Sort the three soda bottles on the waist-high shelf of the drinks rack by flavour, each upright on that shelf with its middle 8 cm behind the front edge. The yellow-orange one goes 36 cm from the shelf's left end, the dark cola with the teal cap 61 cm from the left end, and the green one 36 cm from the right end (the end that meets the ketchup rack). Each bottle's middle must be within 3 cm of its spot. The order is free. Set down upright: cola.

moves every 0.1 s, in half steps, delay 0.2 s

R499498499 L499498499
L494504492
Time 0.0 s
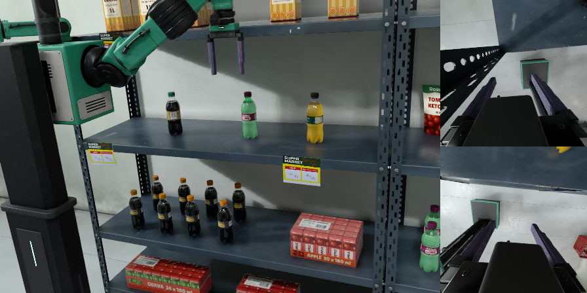C518 R500546579500600500591500458080e470499513 L350563670500600500591500458080e291503624

L486514482
L473538479501500499500
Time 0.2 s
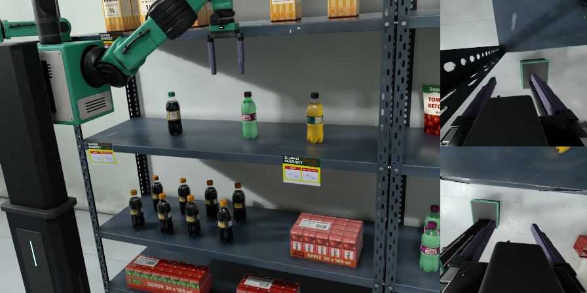C518 R500546579500600500591500458080e470499513 L350563670500600500591500458080e291503624

L461566481503500497500
L457584488504502498500
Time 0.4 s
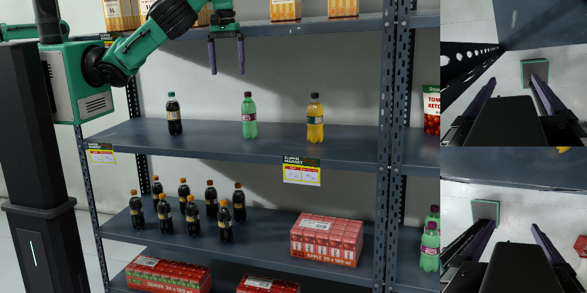C518 R500546579500600500591500458080e470499513 L347567668500600500591500458080e287509622

L460594500504502498500
L470600503507500498500e488636471
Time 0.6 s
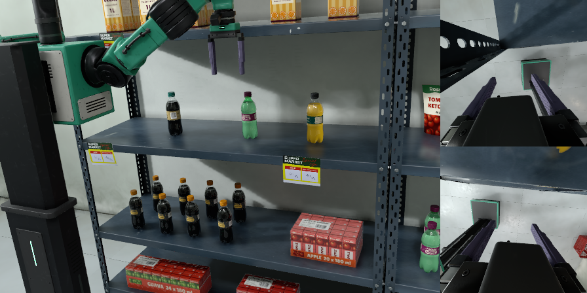C518 R500546579500600500591500458080e470499513 L342576666501600502590499457080e282523620

L479604503507500498500e493600462
L493602499508500499500
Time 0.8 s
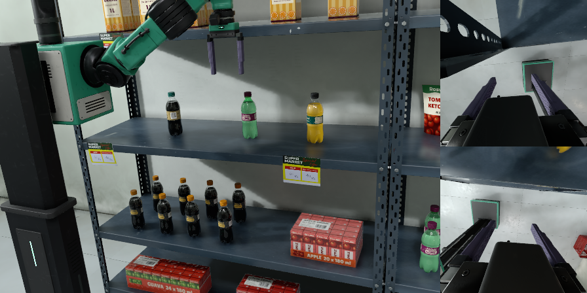C518 R500546579500600500591500458080e470499513 L340585667503600503590499457080e281531619

L511600497511498497500
L535590494512498495500
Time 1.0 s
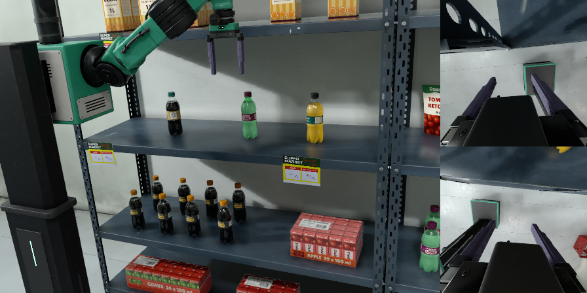C518 R500546580500600500591500458080e470499513 L338599667504600506590499457080e281545614

L553576491514502496500e511512515
L573552490517504493500e527560508
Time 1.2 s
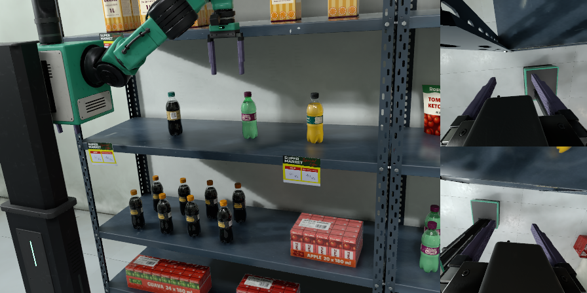C518 R500546579500600500591500458080e470499513 L342609667506599510591499458080e281546614

L597526490516508491500
L606498495521512489500
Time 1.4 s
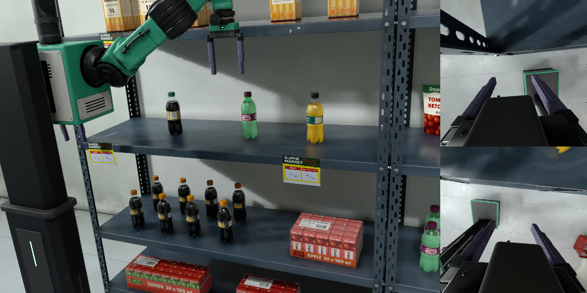C518 R500546579500600500591500458080e470499513 L347615666506599514590500457080e282547615

L606478504525512487500
L603466511526514483500
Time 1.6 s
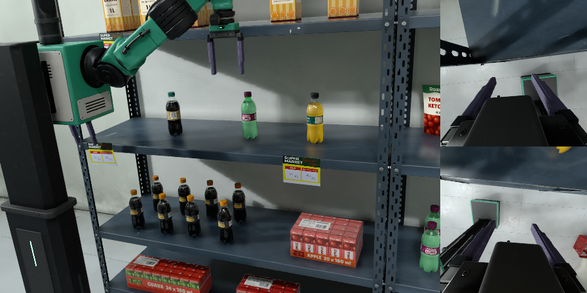C518 R500546580500600500591500458080e470500513 L362616665512597523588500452080e289561616

L600458517527514481500
L597460517527514481500
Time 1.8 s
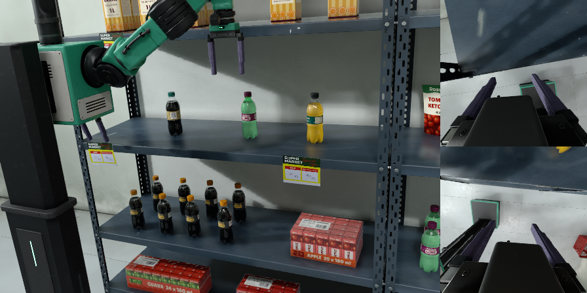C518 R500546579500600500591500458080e470500513 L374612667519593531585500448080e295567618

L597462514527514479500
L597466511527516479500
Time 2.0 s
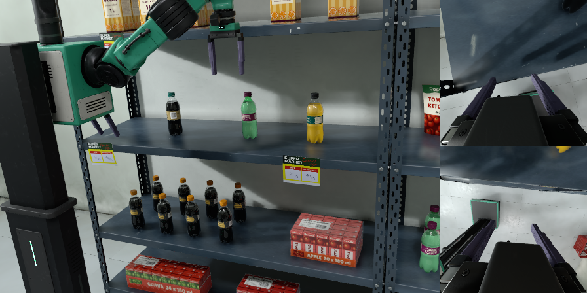C518 R500546579500600500591500458080e470500513 L382609668524589538583500445080e298569619

L598470507527516479500
L597472506526514477500
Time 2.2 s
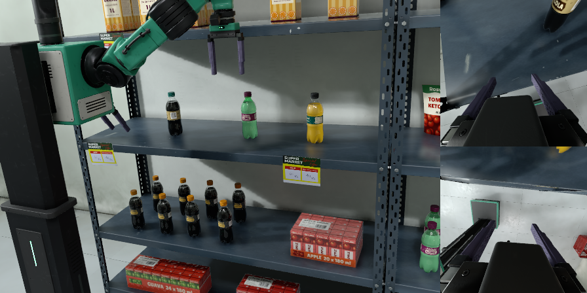C518 R500546579500600500591500458080e470500513 L396604670536581546579500439080e307575621

L595472504524514476500
L592476502523516477500
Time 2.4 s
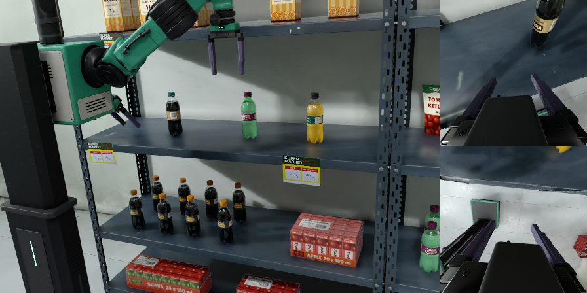C518 R500546579500600500591500458080e470500513 L404602671542575551576500436080e310576621

L588478500523516477500
L569484500517512481500
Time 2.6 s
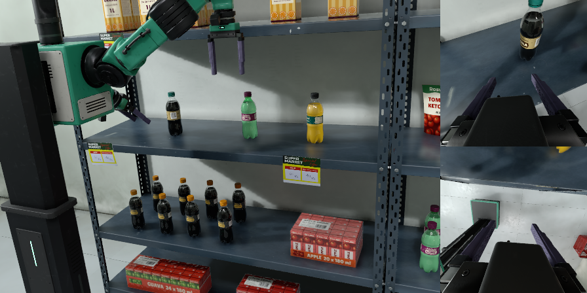C518 R500546579500600500591500458080e470500513 L418598671553564555572500430080e318580621

L544490499510508485500
L520494499
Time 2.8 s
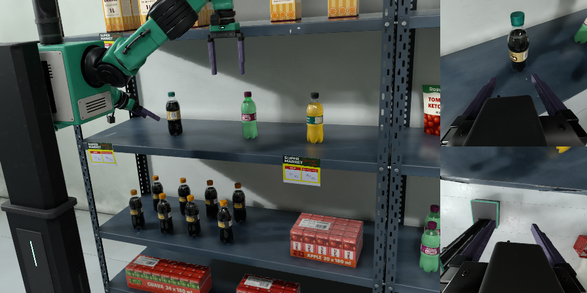C518 R500546579500600500591500458080e470500513 L425596671559558556569501427080e320581620

L503498500
L496500502501500499500
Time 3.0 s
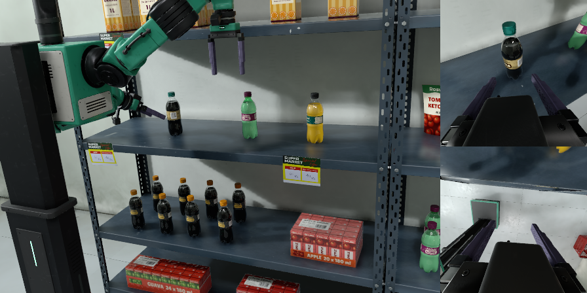C518 R500546579500600500591500458080e470500513 L430595671563553557567500426080e324582620

hold
L497500500
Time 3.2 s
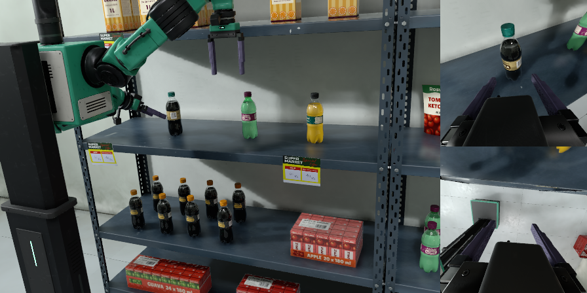C518 R500546579500600500591500458080e470500513 L430595671563553557567500426080e323582619

L505500507
L518502516
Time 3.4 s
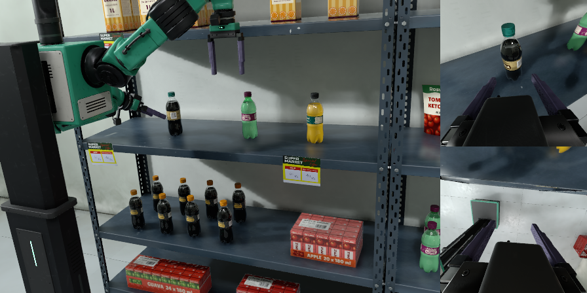C518 R500546579500600500591500458080e470500513 L430595672563553557567500426080e323582619

L536506532
L554512548500500500496e558488525
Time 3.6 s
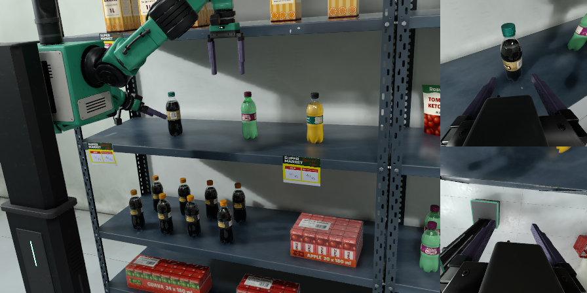C518 R500546579500600500591500458080e470500513 L431596673563553557567500426080e324582620

L558512552
L548510545500500500495
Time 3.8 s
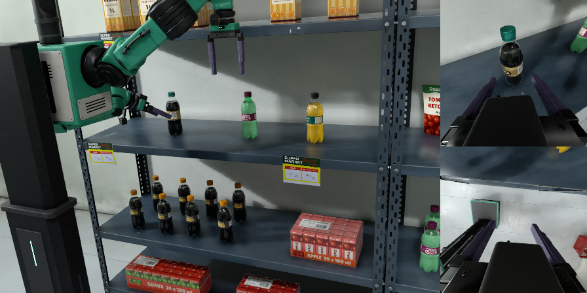C518 R500546579500600500591500458080e470499513 L438597679563553557567500426080e332581623

L537508533500500500495
L527506524
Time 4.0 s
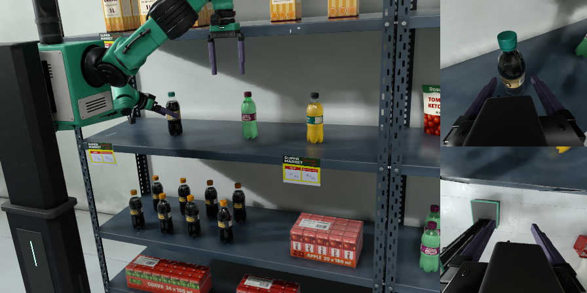C518 R501546580500600500591500458080e470499513 L444599684563553557567500426075e338579625

L516502515500500500497
hold
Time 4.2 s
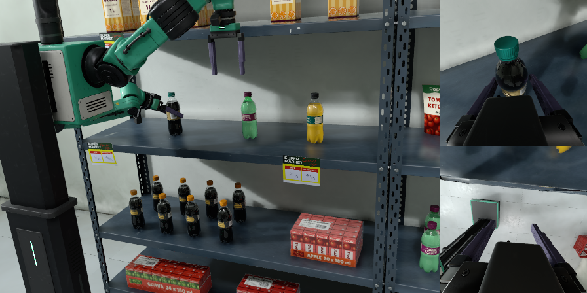C518 R500546579500600500591500458080e470499513 L447600687563553557567500426071e342578626

hold
L497498500500500497495
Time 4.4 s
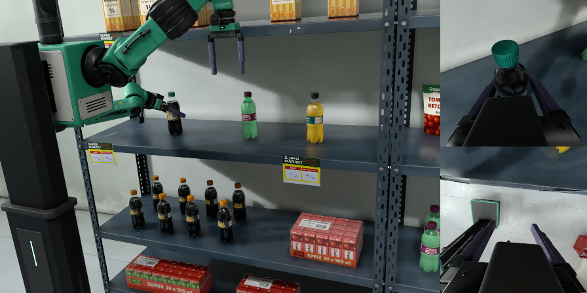C518 R500546579500600500591500458080e470499513 L448600688563553557567500426068e343578626

hold
L496498499500500500495
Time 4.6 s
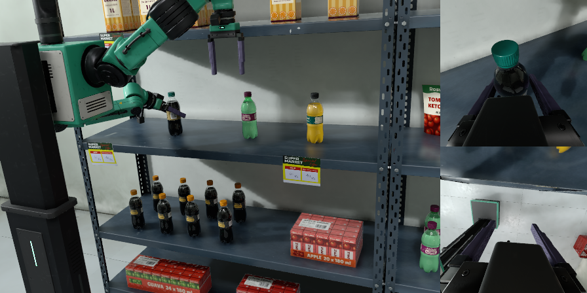C518 R500546579500600500591500458080e470499513 L448600688563553557567500426063e343578626

hold
L499498499500500500495
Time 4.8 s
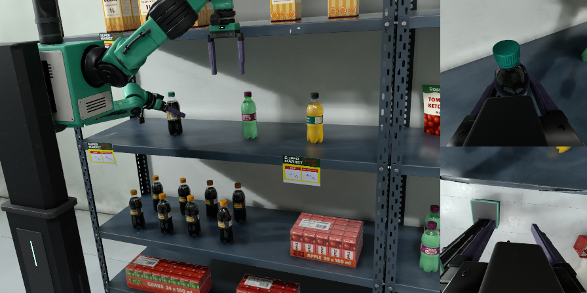C518 R500546579500600500591500458080e470499513 L448600688563553557567500426058e343578626

hold
hold
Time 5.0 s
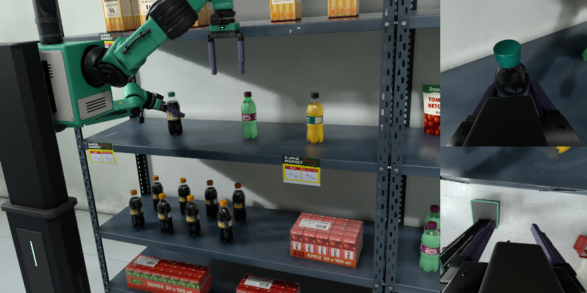C518 R500546579500600500591500458080e470499513 L448600688563553557567500426056e343578626

L499492499
L499484499500500500495
L499474499
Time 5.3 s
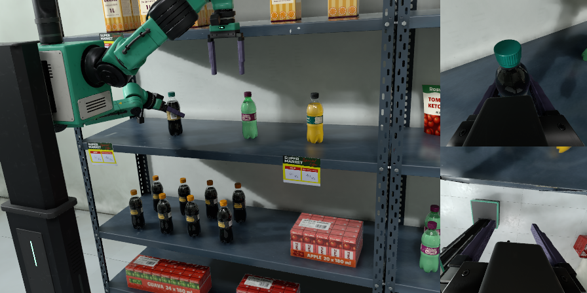C518 R500546579500600500591500458080e470499513 L448600688563553557567500426056e343578626

L497472497
L494476498
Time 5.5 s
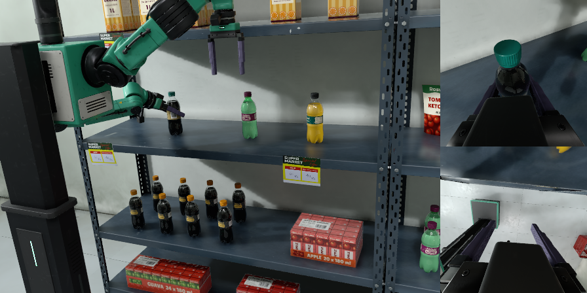C518 R500546580500600500591500458080e470499513 L449599688563553557567500426056e344578626

L496486499
hold
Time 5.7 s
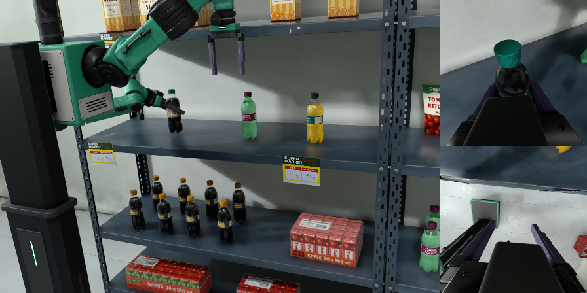C518 R500546580500600500591500458080e470499513 L449596688563553557567500426056e344577627

hold
hold
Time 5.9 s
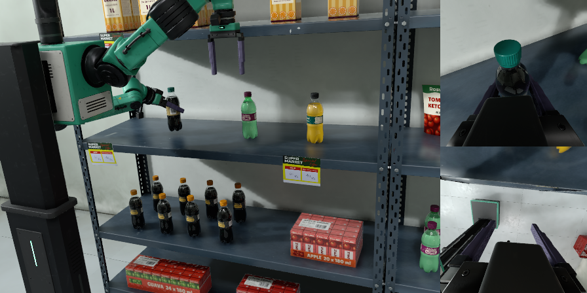C518 R500546579500600500591500458080e470499513 L448595688563553557567500426056e344577627

hold
L496496496
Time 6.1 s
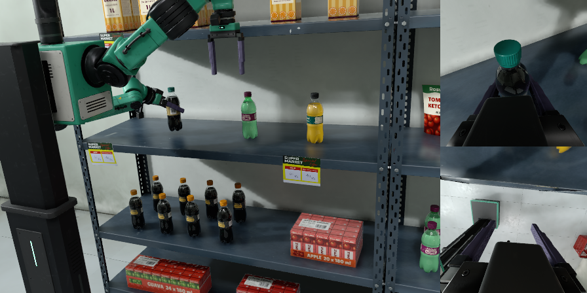C518 R500546580500600500591500458080e470499513 L449595688563553557567500426056e344577627

L493494496
hold
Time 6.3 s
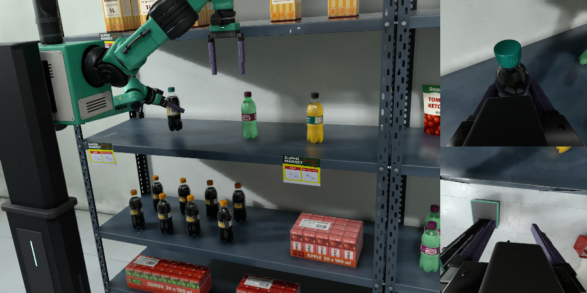C518 R500546579500600500591500458080e470499513 L448595688563553557567500426056e344577627

hold
hold
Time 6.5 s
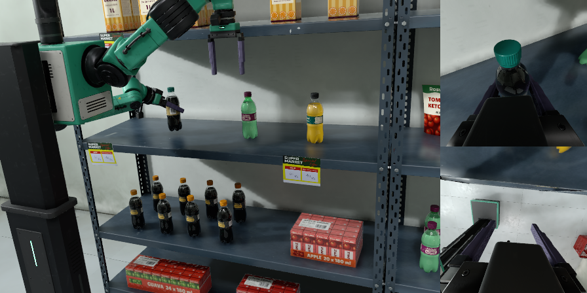C518 R500546579500600500591500458080e470499513 L448595688563553557567500426056e343577627

R506508502504504498500 L482496503
R516518509510508495500 L461496508
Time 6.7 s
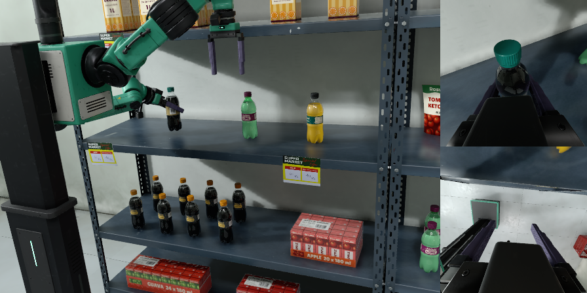C518 R500546579500600500591500458080e470499513 L448595688563553557567500426056e343577627

R528530517516514491500 L434496517
R538540526522520487500 L412494524e423492509
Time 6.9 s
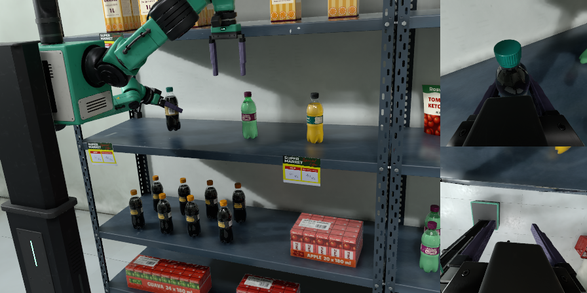C518 R503548581501600503589500455080e470500512 L444595689563553557567500426056e340577627

R544544531523522483500 L402496526e413486508
R547546531524524482500 L405498525
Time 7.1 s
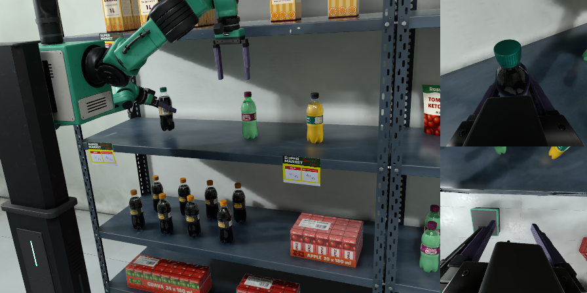C518 R507553584506599511586501449080e469501511 L435594692563553557567500426056e331577628

R549546533524524482500 L426498520
R550544534523526480500 L453496511
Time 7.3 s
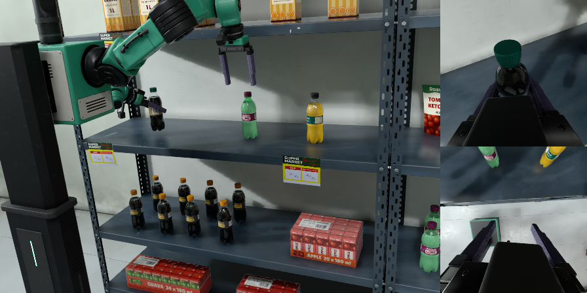C518 R511557587512598517582500443080e469501510 L427595694563553557567500426056e326576628

R552544535520528480500 L478498504
R550542537519528479500 L493498502
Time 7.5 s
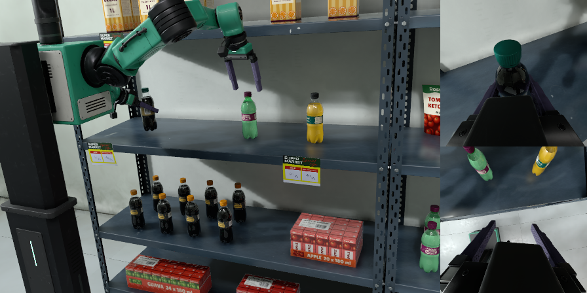C518 R518563591522594525575500434080e470502510 L419595696563553557567500426056e317574628

R551540539519526479500
R549540538517526478500
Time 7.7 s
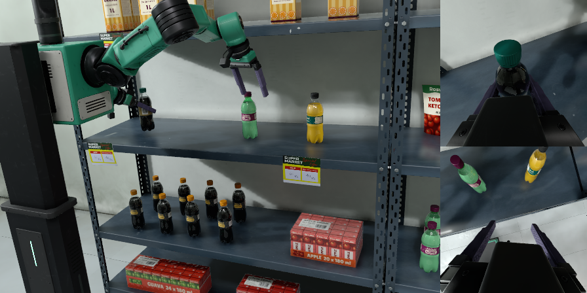C518 R523567594529592527569500428080e471502511 L418595696563553557567500426056e316574628

R549540538516526476500
R549540538516526476500
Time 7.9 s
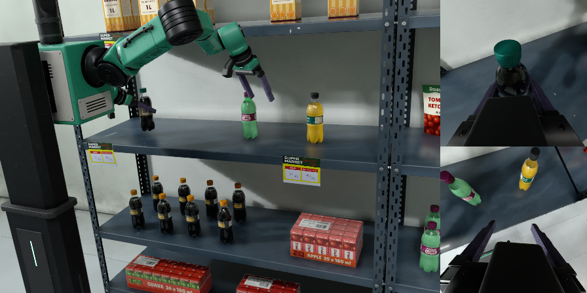C518 R530573600541586530559499420080e475505515 L419595696563553557567500426056e316574628

R553540539516526476500
R556540539515526474500
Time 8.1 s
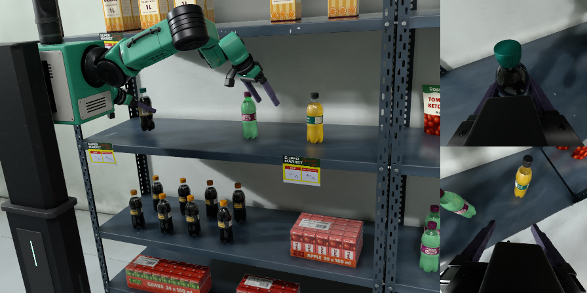C518 R534577604548582530553499416080e477507517 L418595696563553557567500426056e316574628

R559542536514524472500
R559542533512526471500
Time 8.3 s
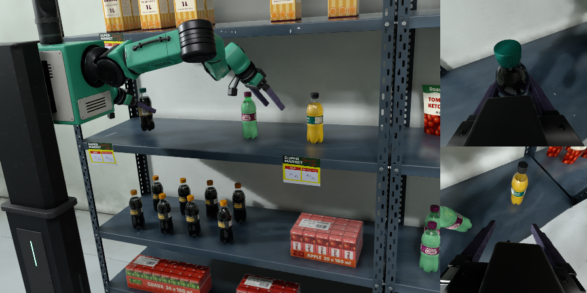C518 R540581608558576529545500411080e481516521 L418595696563553557567500426056e316574628

R558540531510526471500
R553538531508522473500
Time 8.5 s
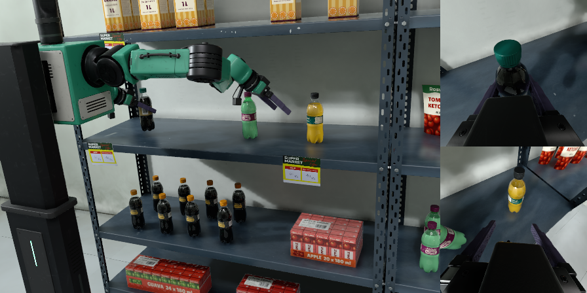C518 R548588613570567526534500406080e484539527 L419595696563553557567500426056e316574628

R537530525506516478500
R522516514503512484500 L497496497
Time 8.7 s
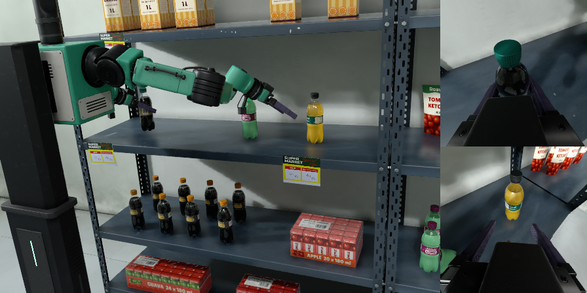C518 R554591616576561522528500404080e484546531 L419595696563553557567500426056e316574628

R510504504
R500500497501502496500
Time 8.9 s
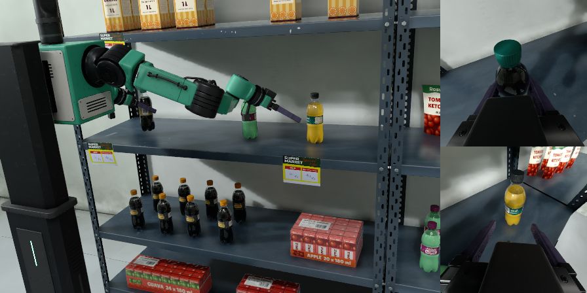C518 R557595619581556519523500403080e482555538 L419595696563553557567500426056e316574628

R497496497
hold
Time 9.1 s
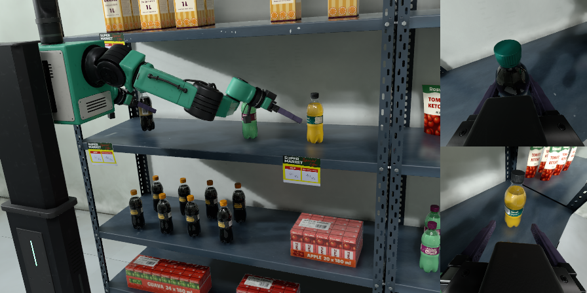C518 R558595619583553517521500402080e481557540 L419595696563553557567500426056e316574627

R501498499
R513500501
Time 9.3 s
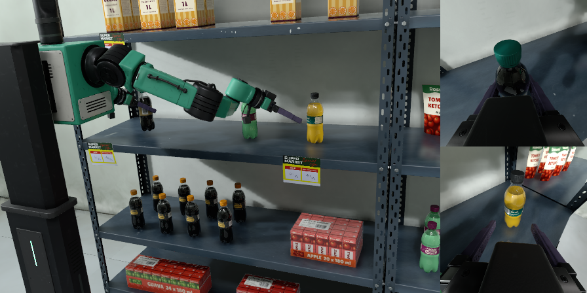C518 R558595619583553517521500402080e481557540 L419595696563553557567500426056e316574627

R531504504
R556510509
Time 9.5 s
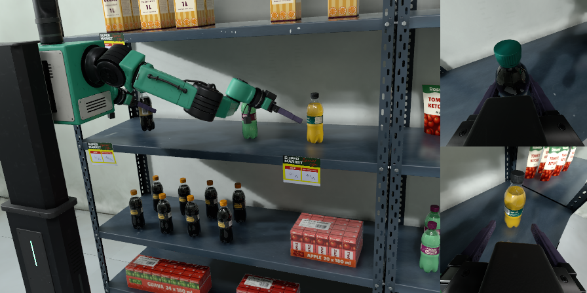C518 R560595619583553517521500402080e481558541 L419595696563553557567500426056e316574628

R576512514500498500496
R572512513
